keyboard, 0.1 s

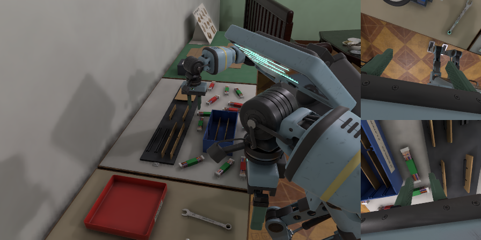R 40 672 1122, 1 100 0, -97 1 25, 33. L 133 451 376, 0 100 0, 15 0 99, 110. Base. Camera 781, -2 55 83, 100 4 0

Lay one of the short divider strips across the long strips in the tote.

R> a19 f5 w14
